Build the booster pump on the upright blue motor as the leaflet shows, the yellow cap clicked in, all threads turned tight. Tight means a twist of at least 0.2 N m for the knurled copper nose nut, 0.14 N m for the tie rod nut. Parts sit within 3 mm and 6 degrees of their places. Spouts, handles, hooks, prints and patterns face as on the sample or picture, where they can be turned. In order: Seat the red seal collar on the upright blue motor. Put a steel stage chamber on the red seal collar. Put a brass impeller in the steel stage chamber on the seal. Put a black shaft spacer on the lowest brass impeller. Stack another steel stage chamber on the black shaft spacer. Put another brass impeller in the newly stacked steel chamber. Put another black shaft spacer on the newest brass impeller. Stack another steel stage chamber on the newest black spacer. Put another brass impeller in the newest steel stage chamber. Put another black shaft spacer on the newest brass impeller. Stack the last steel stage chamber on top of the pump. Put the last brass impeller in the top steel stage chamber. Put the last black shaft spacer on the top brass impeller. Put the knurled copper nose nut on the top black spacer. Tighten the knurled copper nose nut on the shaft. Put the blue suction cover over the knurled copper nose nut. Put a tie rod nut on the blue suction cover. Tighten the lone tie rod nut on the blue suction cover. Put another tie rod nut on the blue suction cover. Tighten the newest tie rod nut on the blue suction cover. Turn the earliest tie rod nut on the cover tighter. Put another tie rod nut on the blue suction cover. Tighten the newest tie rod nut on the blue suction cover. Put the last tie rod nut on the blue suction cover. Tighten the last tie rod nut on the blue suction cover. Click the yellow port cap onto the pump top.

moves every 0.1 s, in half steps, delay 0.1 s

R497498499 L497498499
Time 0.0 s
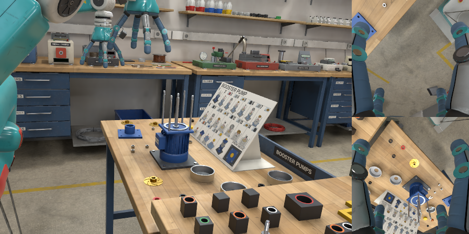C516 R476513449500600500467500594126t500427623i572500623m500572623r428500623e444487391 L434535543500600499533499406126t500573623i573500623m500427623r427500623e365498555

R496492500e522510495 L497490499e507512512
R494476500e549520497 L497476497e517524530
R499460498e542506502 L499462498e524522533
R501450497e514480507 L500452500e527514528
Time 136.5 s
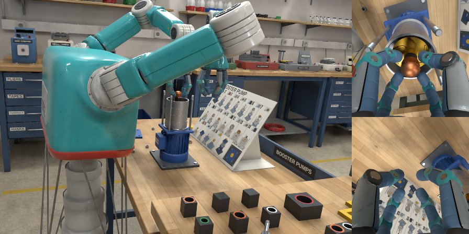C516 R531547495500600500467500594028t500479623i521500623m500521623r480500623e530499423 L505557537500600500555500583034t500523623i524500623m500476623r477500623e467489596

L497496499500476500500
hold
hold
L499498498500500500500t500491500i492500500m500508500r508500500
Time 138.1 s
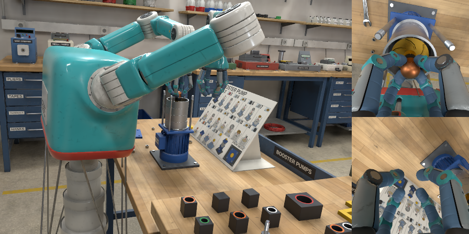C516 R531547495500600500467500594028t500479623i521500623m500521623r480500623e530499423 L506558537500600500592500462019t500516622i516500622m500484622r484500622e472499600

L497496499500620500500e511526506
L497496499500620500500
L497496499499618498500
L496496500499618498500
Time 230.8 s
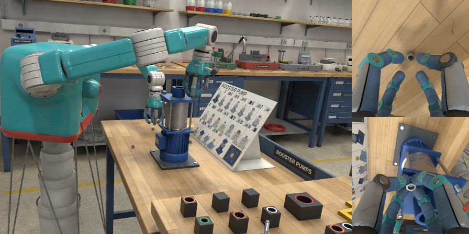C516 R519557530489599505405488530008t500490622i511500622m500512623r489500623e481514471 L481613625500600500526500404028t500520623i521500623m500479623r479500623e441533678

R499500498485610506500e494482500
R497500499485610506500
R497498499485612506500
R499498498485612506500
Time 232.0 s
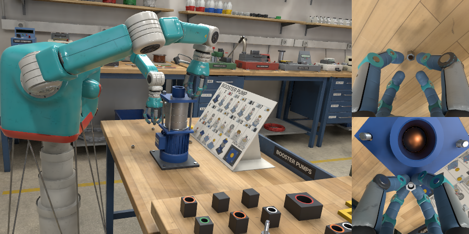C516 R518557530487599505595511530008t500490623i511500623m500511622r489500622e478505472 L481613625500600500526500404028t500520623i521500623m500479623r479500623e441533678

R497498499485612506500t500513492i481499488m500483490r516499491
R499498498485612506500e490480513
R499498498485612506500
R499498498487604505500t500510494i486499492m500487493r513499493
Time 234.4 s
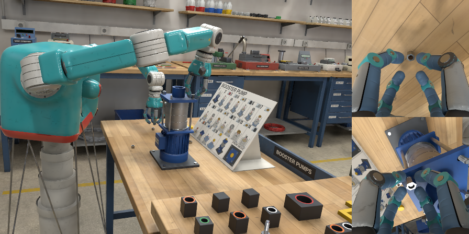C516 R519556529483598508419481555021t500483623i517500623m500517623r483500623e482516471 L481613625500600500526500404028t500520623i521500623m500479623r479500623e441533678

R496498502519382488500i494500500m500496500r505500500
R496500502517392489500t500505500m500495500r505500500e504510498
R496500502507432491500t500505500i494500499m500495500r505500500
R496498500501474491500t500504500i494500499m500499500r505500500
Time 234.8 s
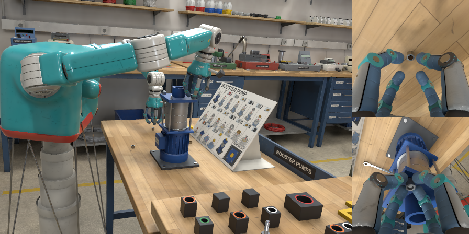C516 R519557529485599507404487477014t500487623i512500624m500514623r487500623e482518471 L481613625500600500526500404028t500520623i521500623m500479623r479500623e441533678

Rt500502499i496500498m500496498r504500498
Rt500507496i489500494m500489494r511500494
R498500501t500512493i482500489m500482490r518500489
R498498501t500513491i481500487m500481488r520500487
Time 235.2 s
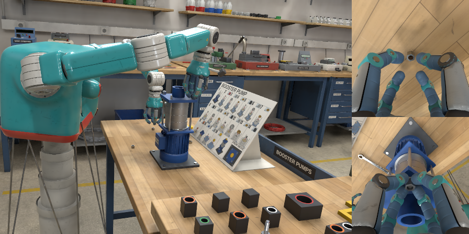C516 R519557529487599506405489472012t500488623i511500623m500512623r488500624e482517470 L481613625500600500526500404028t500520623i521500623m500479623r479500623e441533678

R498498501498510501500t500515490i478500485m500479486r522500485
R498496501493550503500t500516490i477500484m500477484r524500483
R498496501489592505500e499488503
R498496501485614506500r525500483
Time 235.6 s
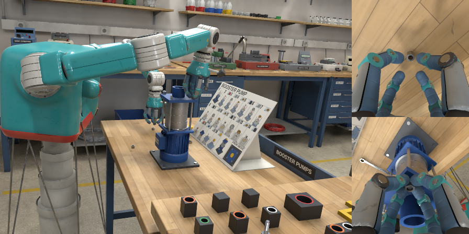C516 R519557529487599505402488487009t500489622i509500622m500511622r489500623e482517470 L481613625500600500526500404028t500520623i521500623m500479623r479500623e441533678

R498496501485618506500m500476484
R498496501485618506500e497482503
R498496501485620506500
R500496500483618507500
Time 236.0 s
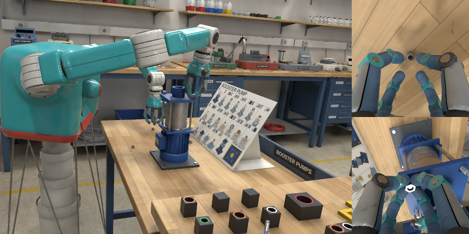C516 R519557529487599506436487575009t500489622i510500622m500511622r489500623e481513470 L481613625500600500526500404028t500520623i521500623m500479623r479500623e441533678

R500496500483618507500e494482507
R500496500483618507500
R499496498485618506500
R499496498485618506500e493480503
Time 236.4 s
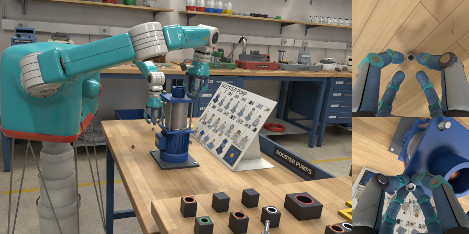C516 R519557530487599506507495600009t500489622i510500623m500511622r489500622e480511471 L481613625500600500526500404028t500520623i521500623m500479623r479500623e441533678

R499496498485618506500i476500483m500477485r523500485
R499496498483618507500
R499496498485618506500e495482509
R497496499485618506500
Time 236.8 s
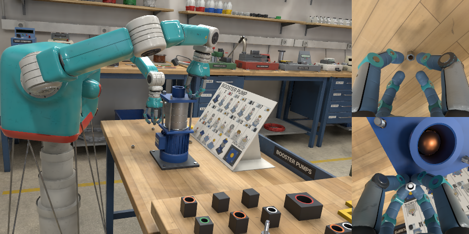C516 R519557530487599505587509548009t500488622i511500623m500510622r490500622e478506472 L481613625500600500526500404028t500520623i521500623m500479623r479500623e441533678

R497496499485618506500i475500482m500479486r522500485e490478508
R499496498486618508500
R499496498486618508500
R499496498485620506500e490478513
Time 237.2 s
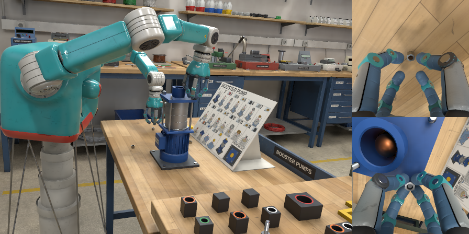C516 R519557530487599506595514473009t500488623i510500623m500510622r490500622e477503473 L481613625500600500526500404028t500520623i521500623m500479623r479500623e441533678

R499494498485610506500t500513493i481499488m500484491r517499490
R499494498492570507500t500505498i493500497m500494498r507500497
R499494498500518506500t500499500i501500500m500501500r500500499
R499494498510454503500t500498500i503500501m500502500r499500499
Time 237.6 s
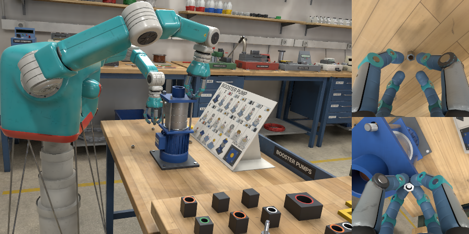C516 R519557530486599506551513415010t500488623i510500623m500511622r488500623e475500475 L481613625500600500526500404028t500520623i521500623m500479623r479500623e441533678

R497494499516406498500t500497499i504500500m500503500r498500499e510520494
R497496499519388494500t500497499i504500499m500504499r497500499
R497496499519384492500t500495500i508500500m500506501r494500500e508518493
R497498499520382492500t500496500
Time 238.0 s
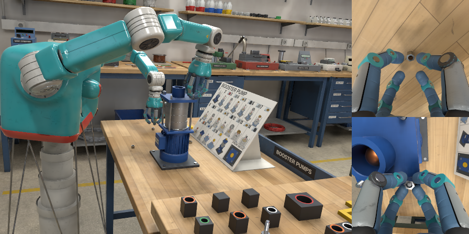C516 R519557529483598508588518456016t500484623i514500623m500513622r486500622e477504474 L481613625500600500526500404028t500520623i521500623m500479623r479500623e441533678

R498498501520382492500t500500501i502500500m500502501r498500501
R498498501520384492500t500502500e507516497
R498498501520384492500t500502500i498500500
R498496501520384490500
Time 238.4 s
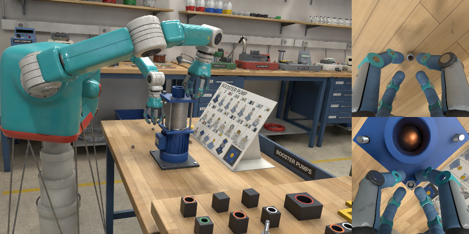C516 R519557529483598508590512542022t500482623i518500623m500517623r482500623e479508472 L481613625500600500526500404028t500520623i521500623m500479623r479500623e441533678

R497498499520382490500e507516495
R498498501520382492500
R496498502520382492500
R498498501520384490500i501500500e504512498
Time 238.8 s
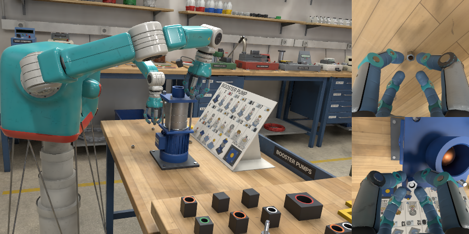C516 R519557529483598508525497597021t500483623i517500623m500517623r482500623e480512471 L481613625500600500526500404028t500520623i521500623m500479623r479500623e441533678

R497496499520382490500
R496496500520382492500
R498498501520382492500
R500498500520384492500e503512501
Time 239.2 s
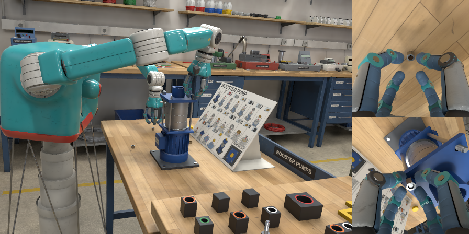C516 R519557529483598508441484579021t500483623i517500623m500517623r482500623e481515471 L481613625500600500526500404028t500520623i521500623m500479623r479500623e441533678

R498496501520384490500t500504500i496500500m500497500r504500500
R494498502519382488500t500505500m500496500r505500500
R496500500517390489500t500505500i495500500r505500500e503508497
R498500501509430490500t500505500i495500500m500496500r506500500
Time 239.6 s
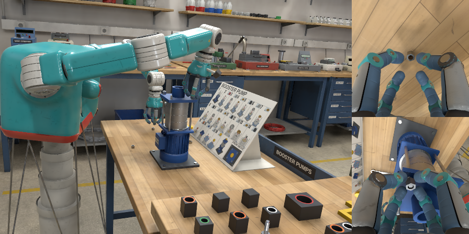C516 R519557530484598507402484492015t500486623i515500623m500514623r486500623e482518471 L481613625500600500526500404028t500520623i521500623m500479623r479500623e441533678

R496498502501476491500t500499500i495500500r506500500
Rt500499500i495500500m500501500r506500500
Rt500505497i494500496m500494496r506500496
Rt500513493i484500490m500484491r516500489
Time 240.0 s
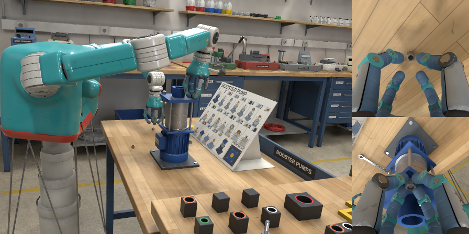C516 R519557530487599506404490472014t500486624i512500624m500513623r489500625e482518470 L481613625500600500526500404028t500520623i521500623m500479623r479500623e441533678

Rt500519490i476500483m500476485r524500482
R497498499498508501500t500518490i475500483m500476485r525500482
R497496499493548503500t500517490
R497496499487592505500m500477485
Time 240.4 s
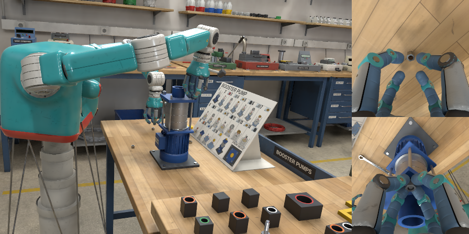C516 R519557530487599506404489475008t500490623i511500623m500511622r490500623e482518470 L481613625500600500526500404028t500520623i521500623m500479623r479500623e441533678

R497496499485614506500r524500483e494486496
R497496499485618506500
R497496499485618506500
R497496499485618506500e496484500
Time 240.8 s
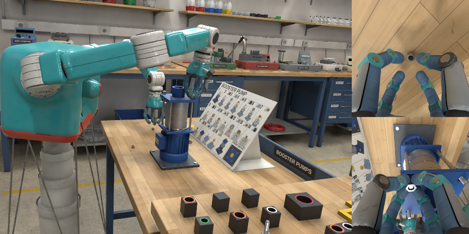C516 R519557530487599506414486550008t500490623i511500623m500511622r490500623e482516470 L481613625500600500526500404028t500520623i521500623m500479623r479500623e441533678

R497496499485618506500m500476484r523500484
R497496499483618507500
R497496499484618509500e493482505
R497496499486618508500
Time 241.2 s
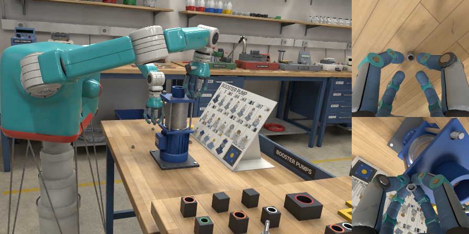C516 R519558530487599505496494600008t500490623i511500623m500511622r490500622e480512471 L481613625500600500526500404028t500520623i521500623m500479623r479500623e441533678

R497496499485618506500t500517489r522500485
R497496499485618506500e493480503
R497496499484618509500i475501482r521501486
R498496501484618509500
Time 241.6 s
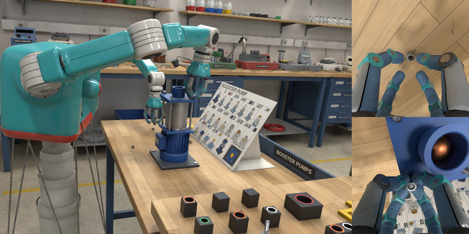C516 R519558529487599506567504574008t500490623i512500623m500511622r491500622e479509471 L481613625500600500526500404028t500520623i521500623m500479623r479500623e441533678

R498496501485616506500e492482507
R498496501485616506500
R500496500485618506500
R500496500485618506500e491478510
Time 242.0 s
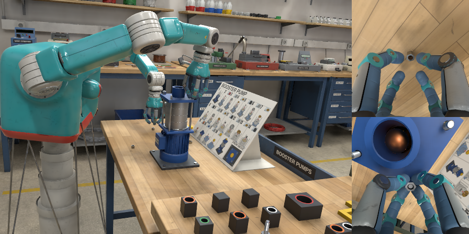C516 R519558529487599506599513495008t500489623i511500623m500511622r491500622e478505472 L481613625500600500526500404028t500520623i521500623m500479623r479500623e441533678

R499496498485620506500i476501483m501478486r522501487
R501494497486610508500t500514492i481501488m500483490r517501490
R501494497492568507500t500505498i493500497m500494497r506500497
R501494497500516504500t500499500i501500500m500501500r500500499
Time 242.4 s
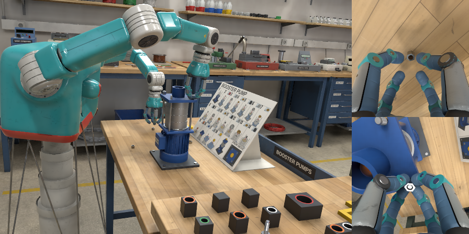C516 R519558530486599506554513417008t500489623i511500623m500511621r489500623e476501474 L481613625500600500526500404028t500520623i521500623m500479623r479500623e441533678

R501492497509456501500t500498499i502500500m500502500r499500499e504508498
R501492497516408498500t500497499i503500500m500503500r498500499e507516497
R500494500519386494500t500497499i504500499m500504500r497500499e510522494
R497498499521382494500t500494500i507500500m500506501r493500500
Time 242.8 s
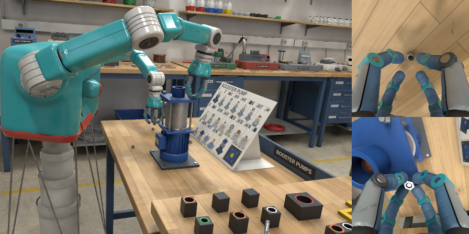C516 R519557529484598507576517437013t500486623i513500623m500512622r487500623e477503474 L481613625500600500526500404028t500520623i521500623m500479623r479500623e441533678

R497498499520384492500i505500500m500505501r494500500e508516493
R497498499520384492500t500499500i501500500m500502501r498500500
R496496502520382490500i499500500
R498498501520382490500r501500501
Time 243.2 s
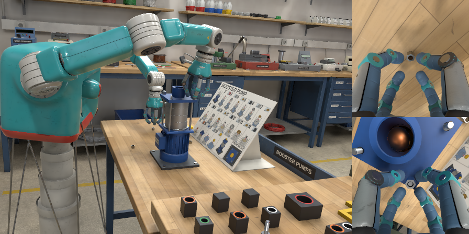C516 R519557529483598508597515521024t500480623i518500623m500517622r482500623e479507472 L481613625500600500526500404028t500520623i521500623m500479623r479500623e441533678

R498498501520382492500e506516500
R496498502519382492500
R498498501520382490500
R497498499520384492500e505516496
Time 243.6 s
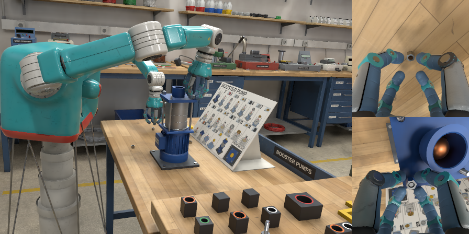C516 R519557529483598507535499594022t500482623i516500622m500517623r482500624e481513471 L481613625500600500526500404028t500520623i521500623m500479623r479500623e441533678

R496496500520384492500i502500501
R496496502520382490500
R498498501520382490500e504514498
R497498499520384492500
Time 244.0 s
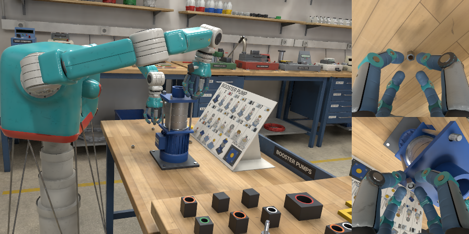C516 R519557529483598508460486591022t500482623i517500623m500517623r482500624e481515471 L481613625500600500526500404028t500520623i521500623m500479623r479500623e441533678

R498496501520382492500e503510501
R498498501520382490500t500504500i496500500m500497501r505500500
R496498502520382490500t500505500i495500500m500496501r506500500
R497500499517392489500i495500499e503510497
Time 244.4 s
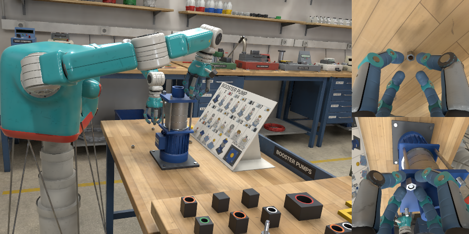C516 R519557529483598507402482513018t500484623i516500623m500516623r484500624e482519471 L481613625500600500526500404028t500520623i521500623m500479623r479500623e441533678

R497502499509432490500t500505500i494500499m500494499r506500499
R497500499501476493500t500505500i495500500m500494499r502500499
Rt500503500i499500500m500498499
R498500501499500498500t500506497i491500495m500490495r512500494
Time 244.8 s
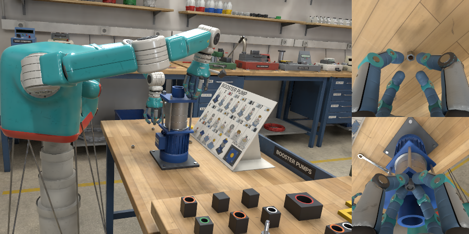C516 R519557529486599506405488472011t500488623i512500623m500512624r487500624e482519470 L481613625500600500526500404028t500520623i521500623m500479623r479500623e441533678

Rt500512492i482500488m500481488r522500487
Rt500516488i475500482m500474481r528500481
R497498499t500513491i479500486m500478485r523500485
Rt500509494i484500490m500481489r519500489
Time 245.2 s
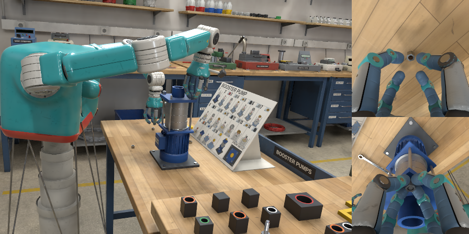C516 R519558529487599506405489472008t500490622i511500622m500511623r488500623e482519470 L481613625500600500526500404028t500520623i521500623m500479623r479500623e441533678

R496496500496526502500
R497496499489574505500m500482489
R497496499485606506500e496484500
R497496499485616506500
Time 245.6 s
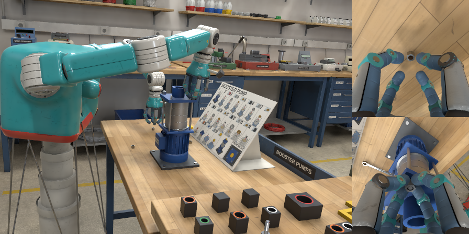C516 R519558529487599506401487498008t500490622i511500622m500511623r488500623e482519470 L481613625500600500526500404028t500520623i521500623m500479623r479500623e441533678

R497496499485618506500
R497496499484618509500
R497496499484618509500e497486503
R497496499483618507500
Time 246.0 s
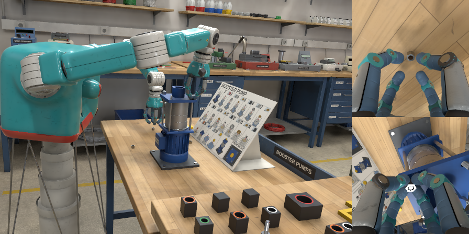C516 R519558529486599506445487582008t500490622i511500622m500511623r489500623e481515470 L481613625500600500526500404028t500520623i521500623m500479623r479500623e441533678

R499496498483618507500i483500490r518500490e495480504
R499496498484618509500
R499496498484618509500t500512493i480500487m500479487r520500488
R499496498483618507500t500510494i482500489m500482489r517500490e493482505
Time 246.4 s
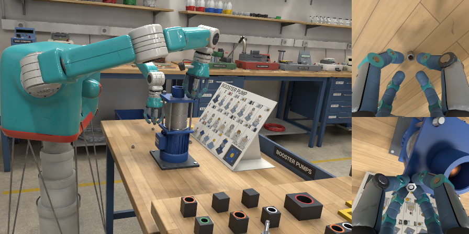C516 R519558530487599506518496598008t500490622i512500623m500511623r489500623e480512470 L481613625500600500526500404028t500520623i521500623m500479623r479500623e441533678

R499496498483618507500t500512493i480500487m500480487r519500488
R499496498483618507500t500514492i477500485m500478485r521500487
R499496498484618509500t500515491i475500483m500476484r523500485e492480507
R499496498484618509500t500516490
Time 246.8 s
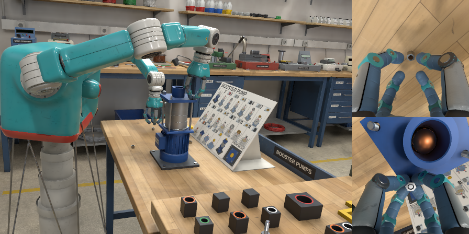C516 R519558530487599506587509548008t500489622i512500623m500510622r490500622e479509471 L481613625500600500526500404028t500520623i521500623m500479623r479500623e441533678

R499496498483618507500
R499496498483618507500i476500483e493482509
R499496498483618507500m501478486
R499496498483618507500e489478509
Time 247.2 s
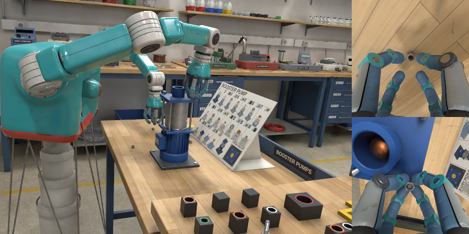C516 R519558530486599506591515462007t500489623i511500622m500509622r489500623e478505473 L481613625500600500526500404028t500520623i521500623m500479623r479500623e441533678

R499494498488592507500t500509495i487500493m500489494r513500493
R499494498496544506500t500501500i500500501m500501500r501500500
R499492498505486502500t500499500i502500501m500502500r499500500
R499490498514428498500t500498500i503500500m500503500r498500499
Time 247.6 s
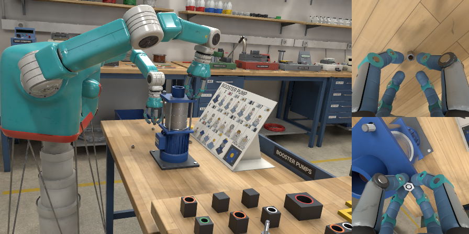C516 R519558529485599507550513414009t500487623i511500622m500510622r488500624e476502474 L481613625500600500526500404028t500520623i521500623m500479623r479500623e441533678

R498492501519394494500t500497499i503500499m500503500r497500499e508518494
R498496501519384492500t500495499i506500499m500506500r494500499e507518497
R497496499519382492500t500494499m500507501r494500500
R497498499520382492500t500496500i504500501e508518493
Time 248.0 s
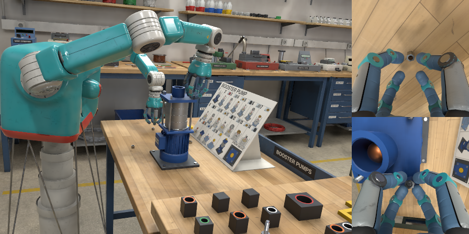C516 R519557529483598508592518466016t500484623i515500622m500513622r485500623e478505473 L481613625500600500526500404028t500520623i521500623m500479623r479500623e441533678

R498498501520384492500t500501501i500500501m500502501r500500501
R496498502520384492500t500503500
R496498502520382492500e507520495
R498498501520382492500t500501500r501500500
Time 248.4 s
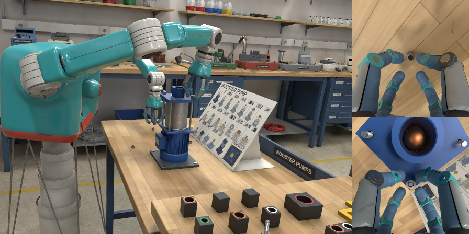C516 R519557529483598508579509561022t500482623i518500623m500518623r482500624e480511471 L481613625500600500526500404028t500520623i521500623m500479623r479500623e441533678

R498498501520384490500e506516498
R498498501520384490500
R497496499520384492500e504512498
R497496499520382492500
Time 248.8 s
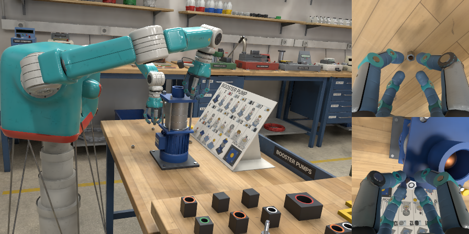C516 R519557529483598508514495599022t500482623i517500623m500518623r483500624e481514471 L481613625500600500526500404028t500520623i521500623m500479623r479500623e441533678

R498498501520382490500
R496498502520382492500e504516500
R496496502520384492500
R498496501520384492500e503512501
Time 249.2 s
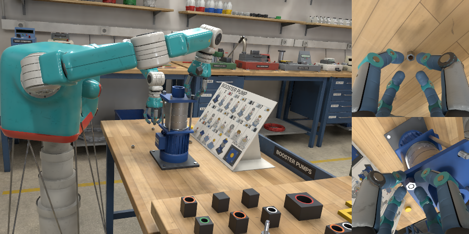C516 R519557529483598508425482564022t500482623i517500623m500517623r483500623e482517471 L481613625500600500526500404028t500520623i521500623m500479623r479500623e441533678

R498500501520382490500t500505500i495500500m500496500r506500500
R497502499519382488500m500496500e503510497
R497502499513408490500t500506500i495500500m500495500r506500500
R497500499506456493500t500500499i495500500m500495500r506500499
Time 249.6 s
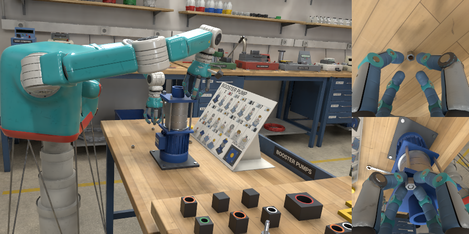C516 R519557529484598507402484491016t500486624i514500623m500515623r486500624e483519471 L481613625500600500526500404028t500520623i521500623m500479623r479500623e441533678

R496498500500488496500t500499500i499500500m500497500r502500499
Rt500507496i489500494m500491495r512500494
R498500501t500514493i481500488m500482488r521500487
Rm500483489
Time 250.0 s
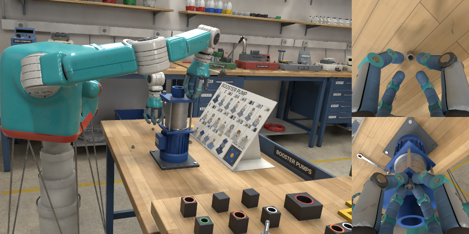C516 R519557529486599506405488472012t500486623i513500624m500512623r487500624e483520470 L481613625500600500526500404028t500520623i521500623m500479623r479500623e441533678

Rt500515492i479500487m500483489r521500487
R500498500500506500500t500517490i476500484m500480486r524500484
R500498500494546502500t500519489i474500482m500478485r526500482
R499498498488590507500m500478484e497492497
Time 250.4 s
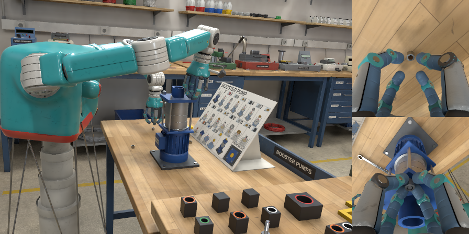C516 R519558529486599506403488478009t500488623i513500624m500511622r488500623e483520470 L481613625500600500526500404028t500520623i521500623m500479623r479500623e441533678

R499498498486612508500t500514492i480500487m500479486r524500484
R499498498483618507500t500511494i484500490m500481488r520500487
R499498498483618507500i482500490m500480487r522500486e496482500
R499498498484618509500t500512493i481501489m500479486
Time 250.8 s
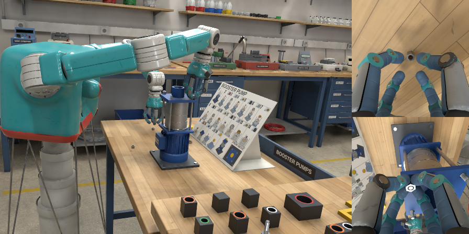C516 R519558529486599507426485566008t500490622i511500623m500511622r489500623e482517470 L481613625500600500526500404028t500520623i521500623m500479623r479500623e441533678

R499498498484618509500t500514491i478501485m500476483r525501483
R501498497482620509500t500515491i477501484r525501483
R501498497481618508500i477501484r525501484e495484504
R501498497481618508500i477501484r524501484
